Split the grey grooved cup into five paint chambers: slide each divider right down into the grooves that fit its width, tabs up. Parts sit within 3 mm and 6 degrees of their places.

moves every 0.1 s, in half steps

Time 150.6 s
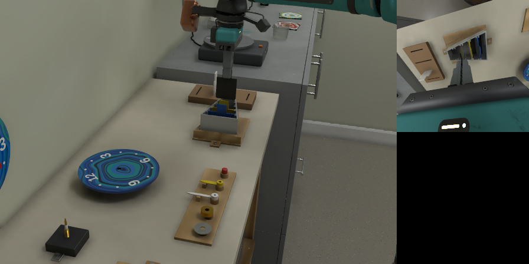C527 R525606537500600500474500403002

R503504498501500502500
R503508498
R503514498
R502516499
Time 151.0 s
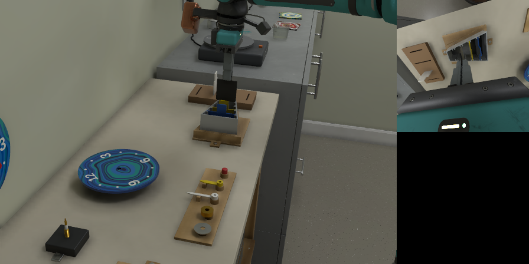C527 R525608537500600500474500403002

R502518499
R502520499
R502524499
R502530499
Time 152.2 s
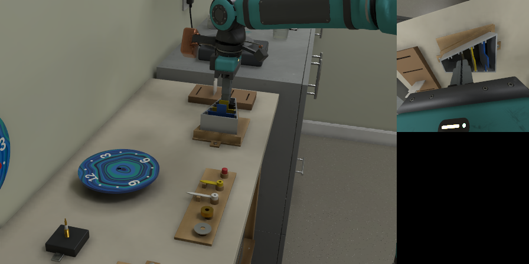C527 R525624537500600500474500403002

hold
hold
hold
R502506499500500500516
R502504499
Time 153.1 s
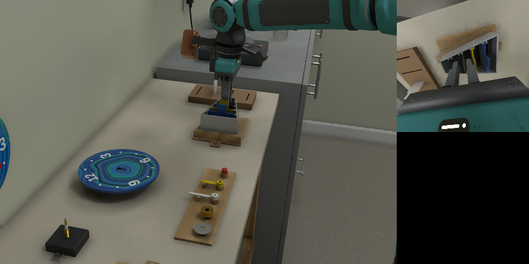C527 R525624537500600500474500403018

R502476499
R501464502500502500500
R500450517500508500500
R498442537500518500500
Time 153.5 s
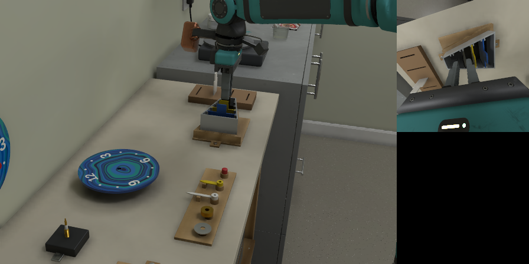C527 R525619538500600500472500404018

R494450562500544500500
R493464580500570500500
R493480593500590500500
R493488600500602500500
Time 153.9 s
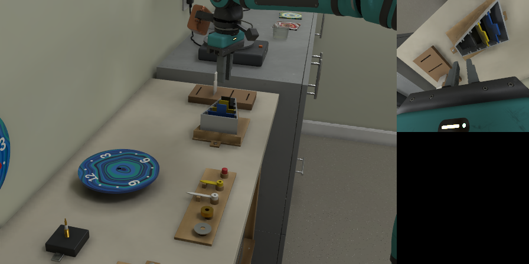C527 R523613551500600500437500422018

R493494600502606499500
R493498600502608499500
R492502599502608499500
R492506599500606500500
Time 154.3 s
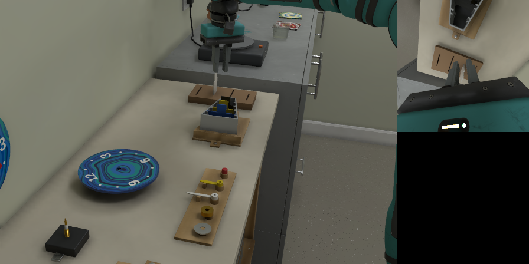C527 R522613568500600500404500473018

R492512599500598500500
R493522593502586499500
R494536572502564499500
R498548547502542499500
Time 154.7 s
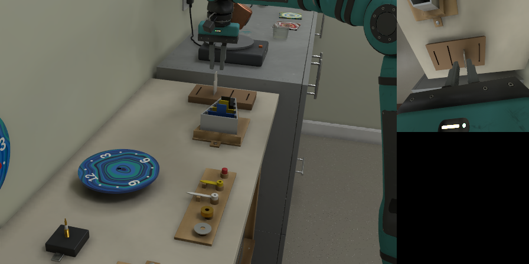C527 R520618583500600500402500519018

R500548523
R500542507
R500528500
R499518498
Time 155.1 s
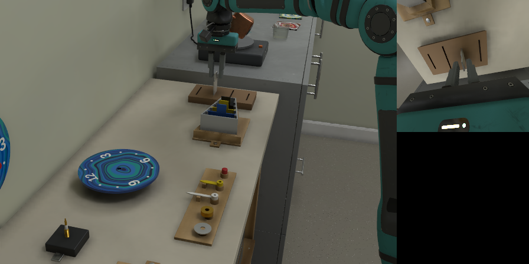C527 R520624585500600500403500525018

hold
hold
hold
hold
R502498499500502500482
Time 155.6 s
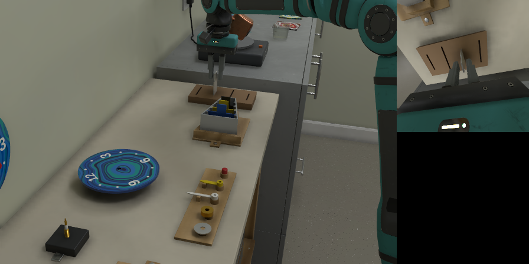C527 R520625585500600500403500525018

hold
hold
hold
R500490497
R500474497
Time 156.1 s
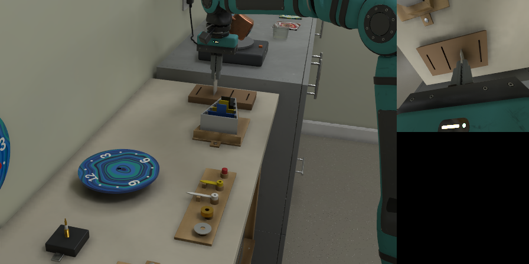C527 R520625585500600500403500526002

R501450494501494502500
R503422490501488502500
R505406476500468500500
R506402455500442500500
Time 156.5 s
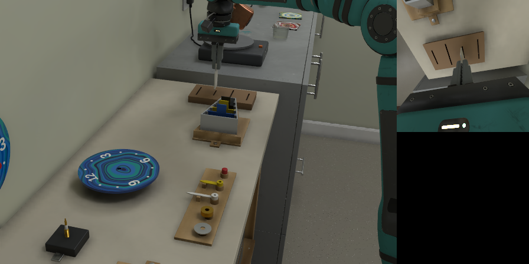C527 R521615584500600500402500519002

R511414432500416500500
R513430410500400500500
R515448396500394500500
R514466389500390500500
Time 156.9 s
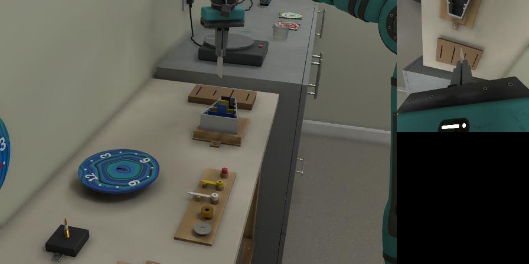C527 R522603571500600501405500468002

R516480388500390500500
R516490388498390501500
R515500396498398501500
R514510409498410501500
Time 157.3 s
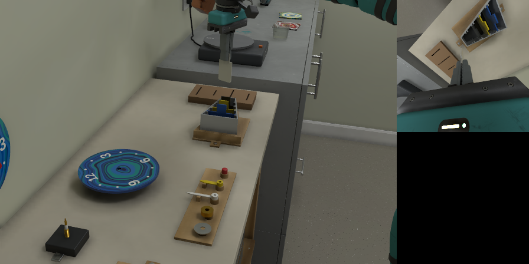C527 R525601553500600501442500418002

R510518430500430500500
R508524451500452500500
R504522472500472500500
R503518488
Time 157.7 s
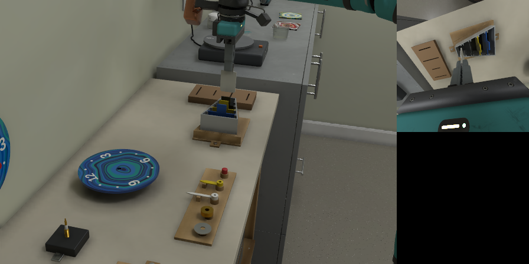C527 R526604543500600501472501404002

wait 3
R502498499
hold
hold
R502504499
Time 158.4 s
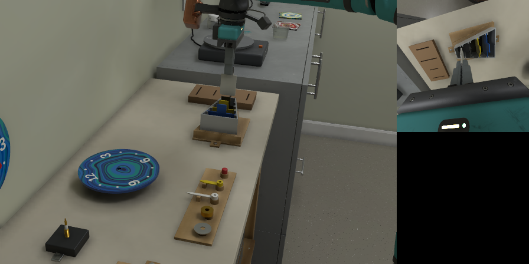C527 R526606543500600501474500403002

R502508499499500498500
R502514499
R502518499
R500520497
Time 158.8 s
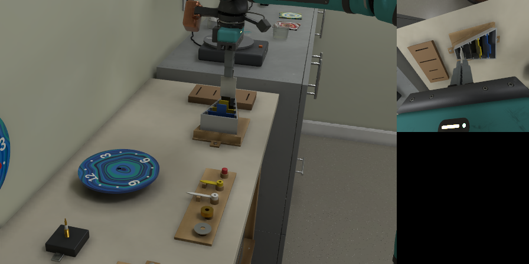C527 R526608543500600500474500403002

R500520497
R502524499
R502530499
R502538499
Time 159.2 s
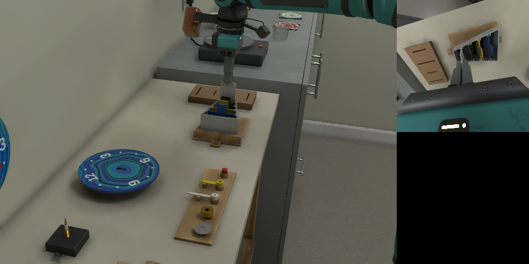C527 R526612543500600500474500403002

R502546499
R502550499
R502550499
R502546499
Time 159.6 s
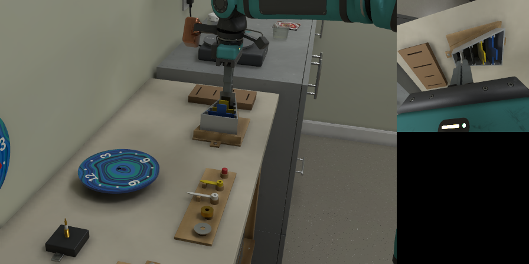C527 R526619543500600500474500403002

R502540499
R502530499
R502522499
hold
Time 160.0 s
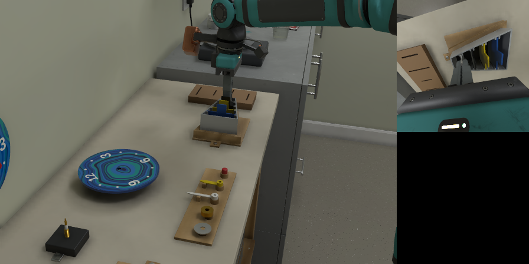C527 R526624543500600500474500403002

hold
hold
R502506499500500500516
R502504499
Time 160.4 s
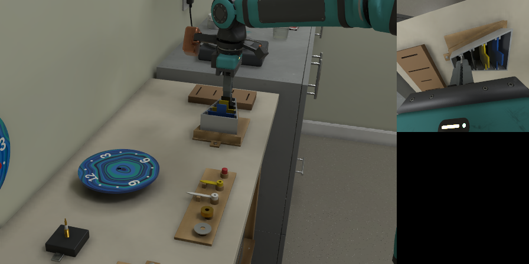C527 R526625543500600500474500403014

R502502499
R502492499
R500488497
R502486499
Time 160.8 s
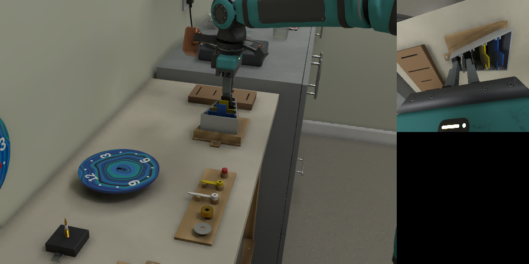C527 R526624543500600500474500403018

R502478499
R502462499
R502438499
R502414499
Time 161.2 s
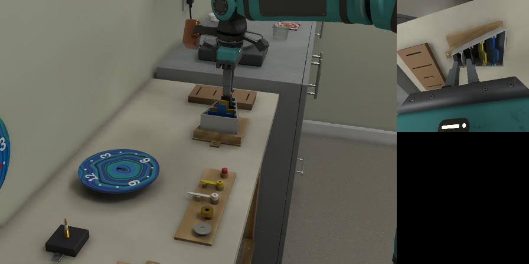C527 R526618543500600500474500403018

R502396499
R502392499
R500402497
R500420497
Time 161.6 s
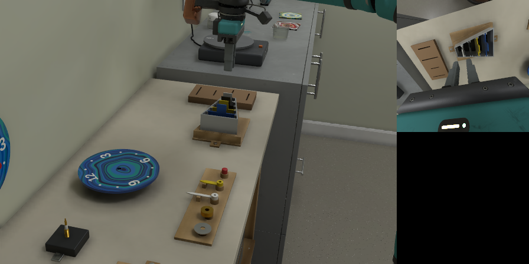C527 R526601543500600500474500403018

R502444499
R502464499
hold
hold
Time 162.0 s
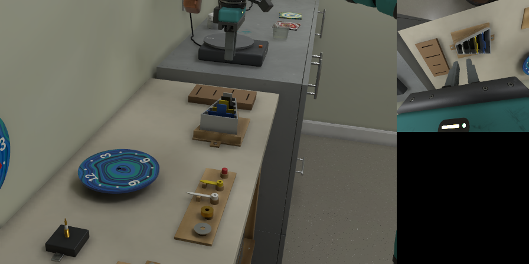C527 R526595543500600500474500403018

hold
hold
hold
hold
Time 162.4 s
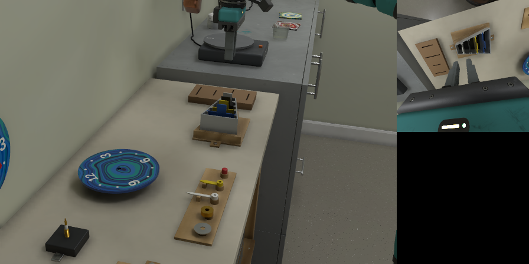C527 R526595543500600500474500403018

hold
hold
hold
hold
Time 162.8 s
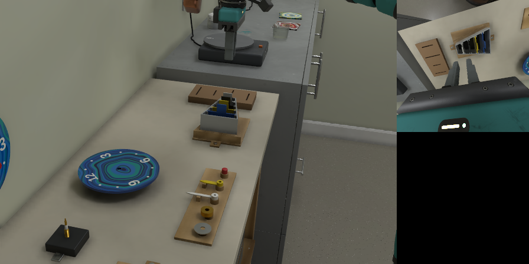C527 R526595543500600500474500403018

done
